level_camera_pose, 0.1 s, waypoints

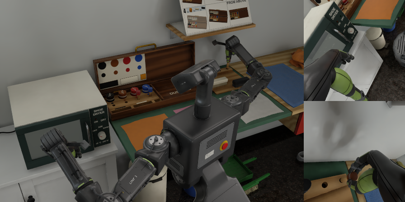R 474 954 1854, 5 98 18, 27 -18 95, 16, tips 16 29 124, 24 59 125, 6 61 126, -10 42 56, -22 42 51. L -308 933 921, -1 100 -9, -11 -9 -99, 96, tips 15 12 123, 21 -106 124, 4 -106 125, -13 -107 122, -28 -104 102. Base. Camera 1056, 0 57 82, 100 0 0
R618738713505598518527482595016t500500500i500500500m500500500r500500500l500500500 L423733480499600491489491401096t500500500i500500500m500500500r500500500l500500500 B500500500

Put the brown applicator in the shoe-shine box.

R619734709508595531523468592001t500513496i499495498m500493497l501498502 L423733480500600491489491401096
